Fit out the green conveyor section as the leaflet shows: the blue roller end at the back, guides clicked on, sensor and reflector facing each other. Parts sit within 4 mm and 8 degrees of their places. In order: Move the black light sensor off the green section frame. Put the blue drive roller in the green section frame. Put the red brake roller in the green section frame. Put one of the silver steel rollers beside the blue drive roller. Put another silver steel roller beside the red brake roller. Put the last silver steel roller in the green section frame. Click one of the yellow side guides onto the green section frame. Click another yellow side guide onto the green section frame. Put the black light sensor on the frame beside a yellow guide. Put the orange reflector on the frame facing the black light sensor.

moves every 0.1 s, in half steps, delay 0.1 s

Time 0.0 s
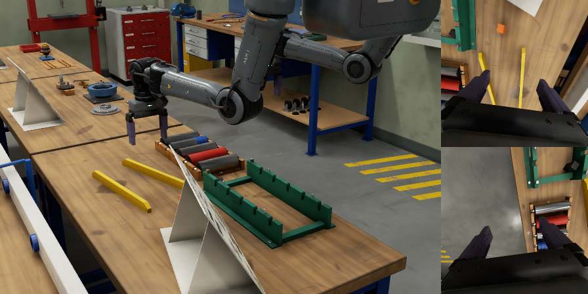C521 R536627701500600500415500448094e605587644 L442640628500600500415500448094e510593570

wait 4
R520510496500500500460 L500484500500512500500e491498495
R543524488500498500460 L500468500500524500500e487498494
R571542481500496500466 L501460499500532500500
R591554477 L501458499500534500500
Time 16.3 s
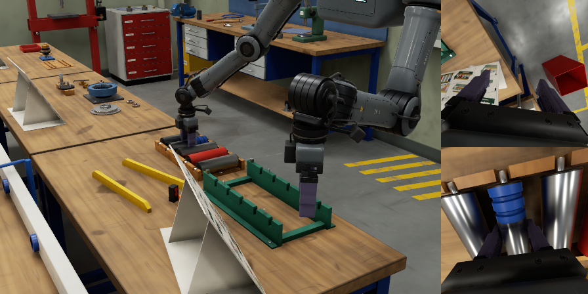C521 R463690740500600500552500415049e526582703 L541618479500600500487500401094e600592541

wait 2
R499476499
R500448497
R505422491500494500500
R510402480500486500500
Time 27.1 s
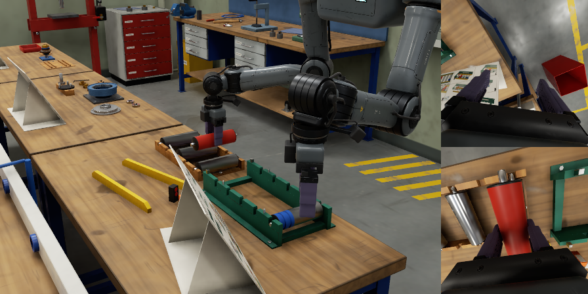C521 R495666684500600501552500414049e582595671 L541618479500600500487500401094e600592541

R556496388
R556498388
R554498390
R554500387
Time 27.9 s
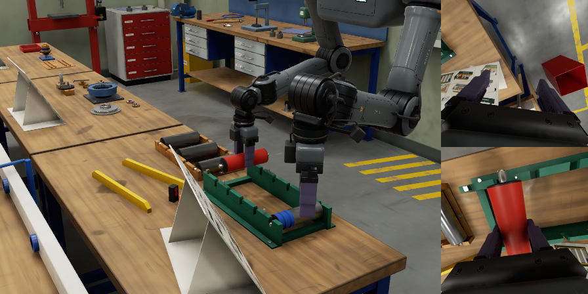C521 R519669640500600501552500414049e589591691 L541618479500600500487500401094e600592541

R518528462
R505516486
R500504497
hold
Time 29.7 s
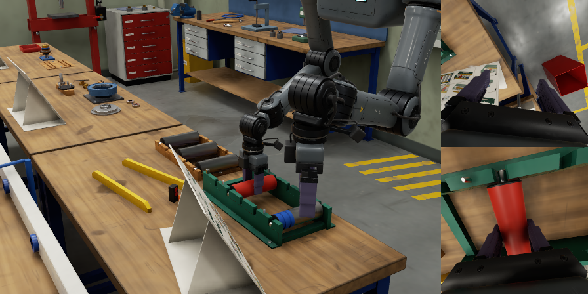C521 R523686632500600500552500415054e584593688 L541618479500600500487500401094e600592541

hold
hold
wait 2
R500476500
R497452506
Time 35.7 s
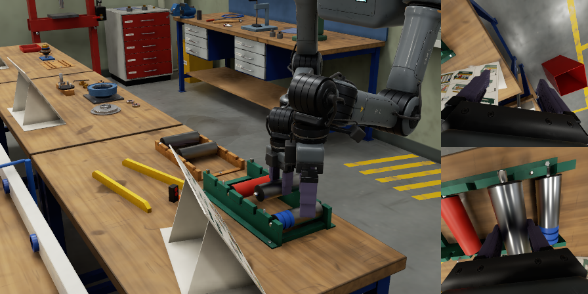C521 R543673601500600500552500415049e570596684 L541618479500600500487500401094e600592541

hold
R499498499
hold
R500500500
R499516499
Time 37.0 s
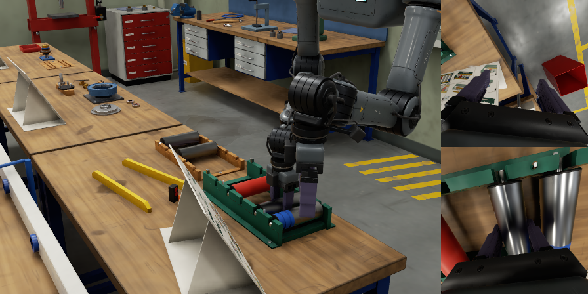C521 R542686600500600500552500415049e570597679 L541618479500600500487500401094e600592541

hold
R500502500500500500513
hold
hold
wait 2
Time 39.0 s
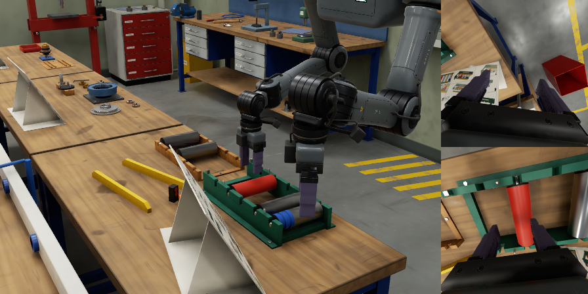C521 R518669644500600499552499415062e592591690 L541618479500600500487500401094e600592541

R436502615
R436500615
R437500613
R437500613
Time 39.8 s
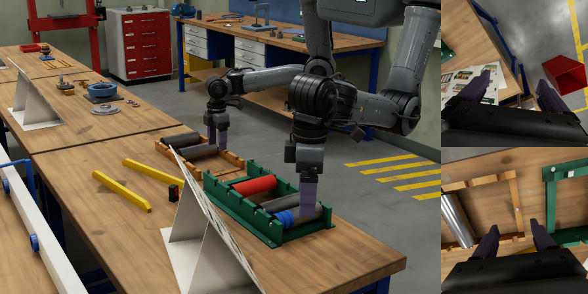C521 R488670697500600499552499415062e574597673 L541618479500600500487500401094e600592541

R436502615
R437510610
R444518600
R461524573
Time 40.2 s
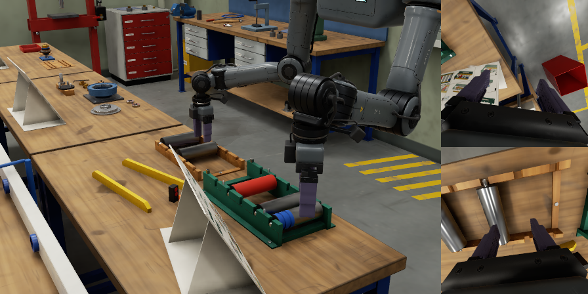C521 R476672718500600499552499415062e555596685 L541618479500600500487500401094e600592541

R478526542
R492518515
R497506503
hold
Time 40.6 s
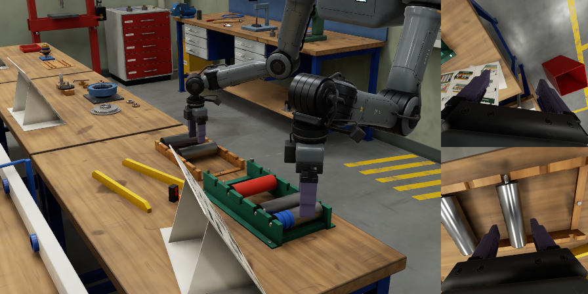C521 R473676723500600500552500415062e550594690 L541618479500600500487500401094e600592541

hold
R500516500
R500536503
R500548503
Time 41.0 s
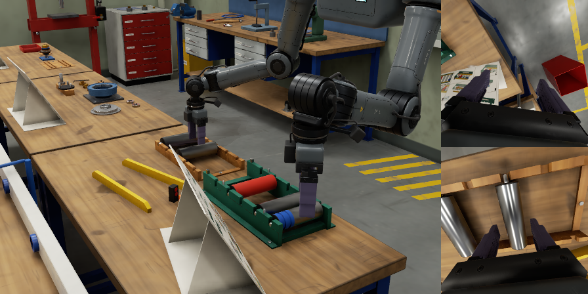C521 R473680724500600500552500415062e550594692 L541618479500600500487500401094e600592541

R499554501
R500548500
R500534500
R500518500
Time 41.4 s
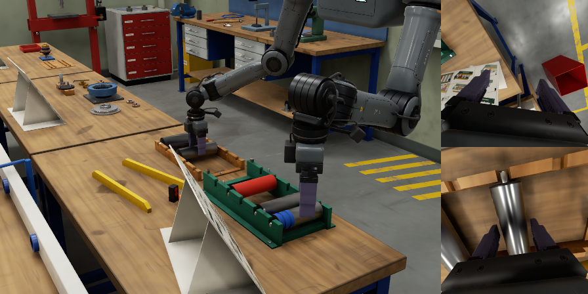C521 R473690724500600500552500415062e546592695 L541618479500600500487500401094e600592541

hold
hold
R500500500500500500476
hold
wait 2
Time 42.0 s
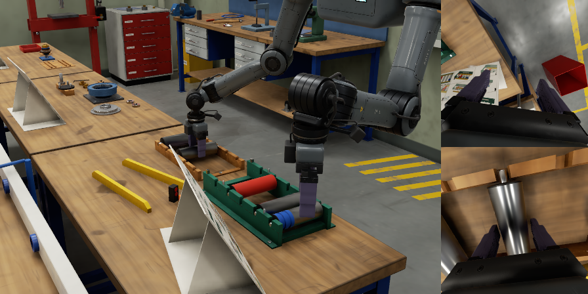C521 R473690724500600500552500415062e545592695 L541618479500600500487500401094e600592541

hold
hold
hold
hold
R500474500
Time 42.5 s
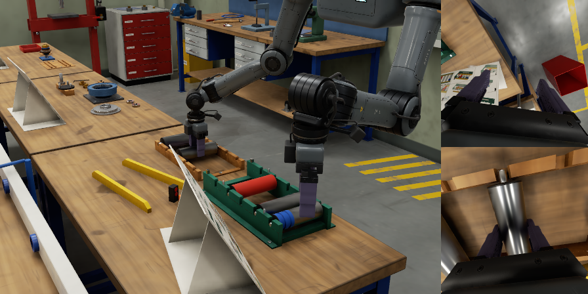C521 R473690724500600500552500415049e545592695 L541618479500600500487500401094e600592541

R503446497
R505414486
R514396467
R534414436
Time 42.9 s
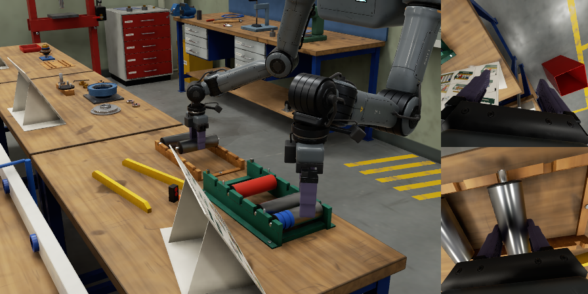C521 R474677721500600500552500415049e554595688 L541618479500600500487500401094e600592541

R552448407
R563476387
R563488384
R561494383
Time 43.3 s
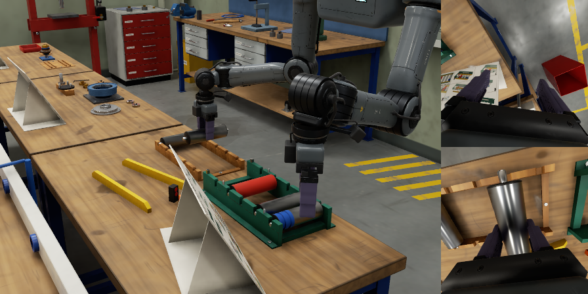C521 R486666701500600500552500415049e571597673 L541618479500600500487500401094e600592541

R561498383
R562500381
R561498383
R560498381
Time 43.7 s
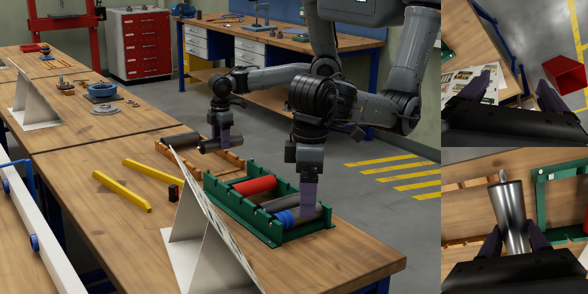C521 R500666675500600500552500415049e589594675 L541618479500600500487500401094e600592541

R560498381
R562498381
R562500381
R564502380
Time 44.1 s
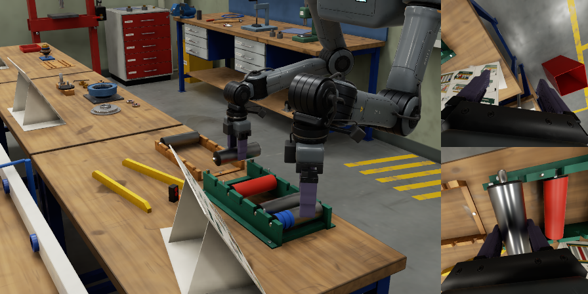C521 R516666646500600500552500415049e592591690 L541618479500600500487500401094e600592541

R562504381
R561512385
R556520394
R540528426
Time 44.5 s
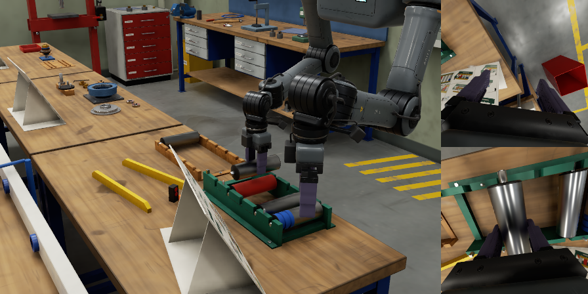C521 R528669625500600500552500415049e579593695 L541618479500600500487500401094e600592541

R521530459
R506520484
hold
hold
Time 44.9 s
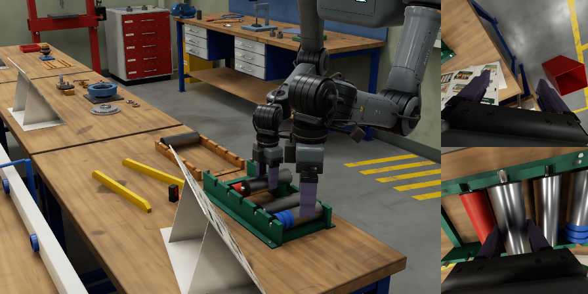C521 R533674616500600500552500415049e576594692 L541618479500600500487500401094e600592541

hold
R500516500
R500532500
R500538500
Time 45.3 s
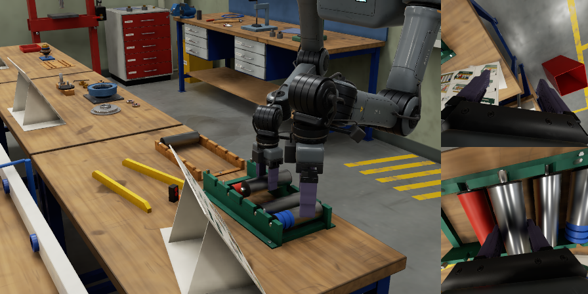C521 R533677617500600500552500415049e575594691 L541618479500600500487500401094e600592541

R500534500
R500530500
R499526499
R500514500
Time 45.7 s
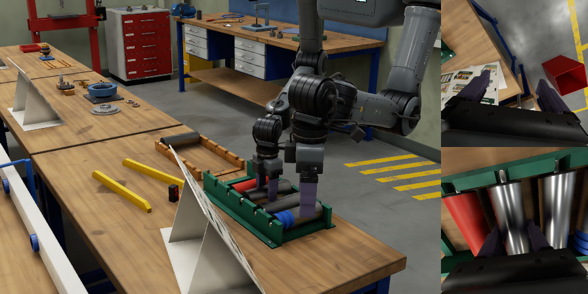C521 R533685617500600500552500415049e574595689 L541618479500600500487500401094e600592541

hold
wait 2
R500500500500500500513
hold
hold
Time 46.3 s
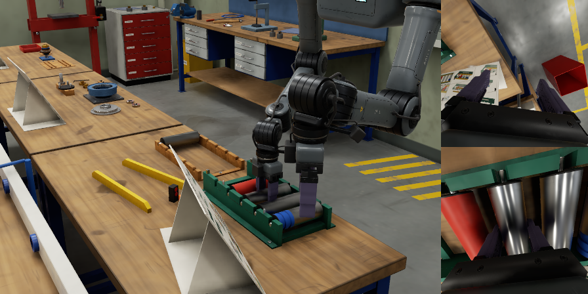C521 R533686616500600500552500415049e574595689 L541618479500600500487500401094e600592541

hold
hold
hold
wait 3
Re485500508
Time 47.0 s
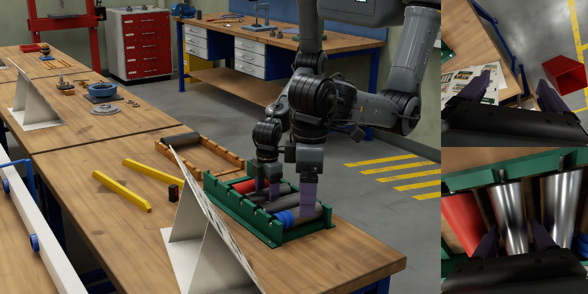C521 R533686616500600500552500415062e574595689 L541618479500600500487500401094e600592541

Re472500513
Re471500511
R500490500
R500468500
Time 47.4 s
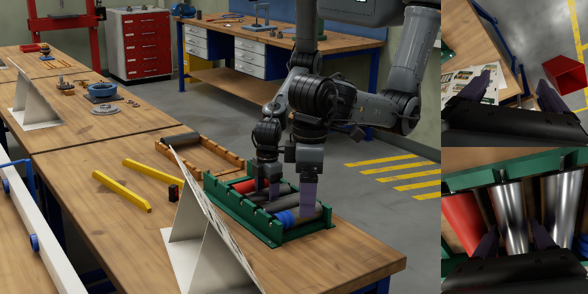C521 R533685616500600500552500415062e569595692 L541618479500600500487500401094e600592541

R499440507
R493414523
R484414550
R471440585
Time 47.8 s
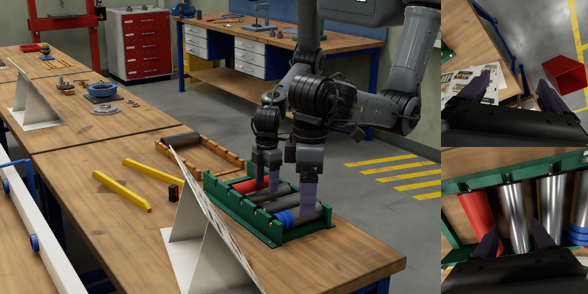C521 R531671620500600499552500415062e578593696 L541618479500600500487500401094e600592541

R463468609
R459486622
R459496622
R459500622
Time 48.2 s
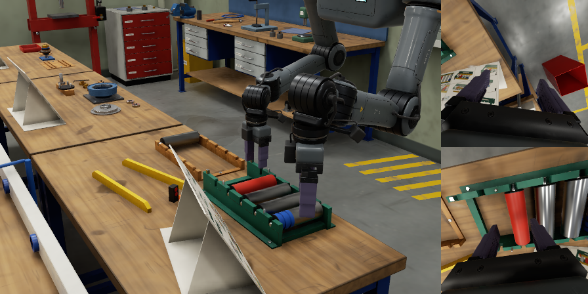C521 R523664644500600499552499415062e595589693 L541618479500600500487500401094e600592541

R458500624e524504435
R459500625e496514434
R458500627e473522432
R460500624503502500500e452524437
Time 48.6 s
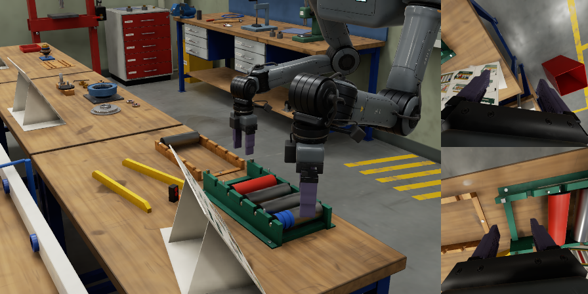C521 R514664671500600499552500415062e596591676 L541618479500600500487500401094e600592541

R460500621
R459500622
R459500622
R459500622
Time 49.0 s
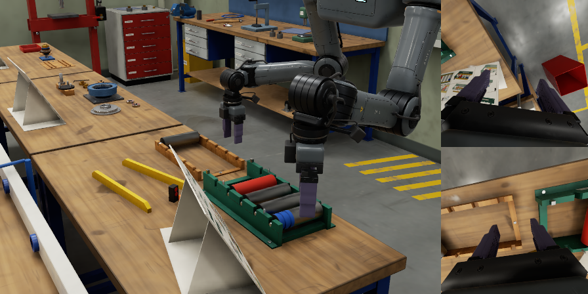C521 R504664701500600500552500414062e580596670 L541618479500600500487500401094e600592541

R458498624
R457498621500500500500
R457498621
R459498622
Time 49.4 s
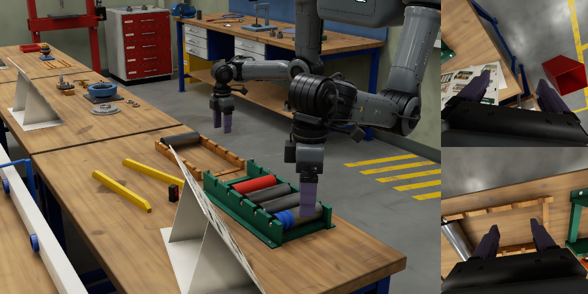C521 R496664724500600499552500415062e562597683 L541618479500600500487500401094e600592541

R459498622
R460498621
R460498621
R461498616
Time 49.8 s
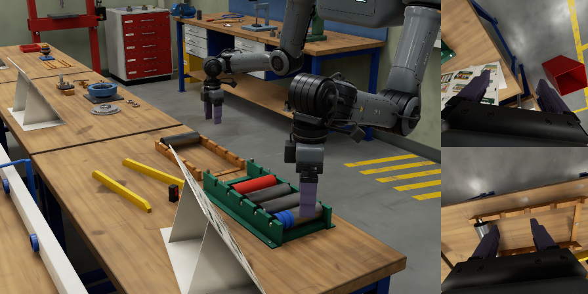C521 R486664751500600500552500414062e550589706 L541618479500600500487500401094e600592541

R466498599
R475500572
R486500542
R495502517
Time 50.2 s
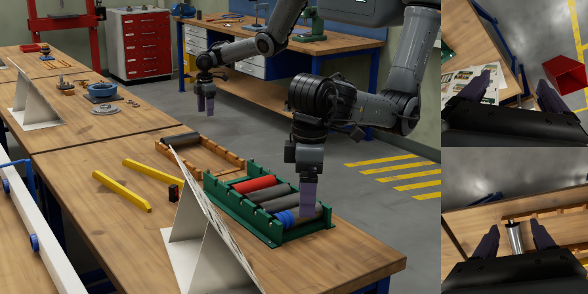C521 R480664771500600500552500414062e540578720 L541618479500600500487500401094e600592541

hold
hold
hold
B503500500
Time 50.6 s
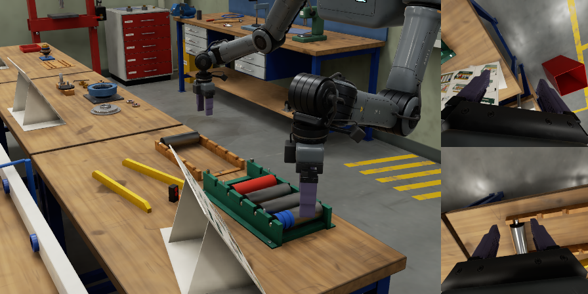C521 R479664772500600500552500414062e540578720 L541618479500600500487500401094e600592541

B514501500
B530502500
B544503500
B551503500
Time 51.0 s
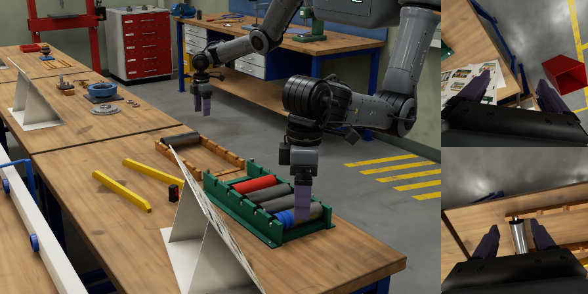C521 R470664766500600500552500414062e531578714 L531618473500600500487500401094e590592535

B549503500
B541502500
B528502500
hold
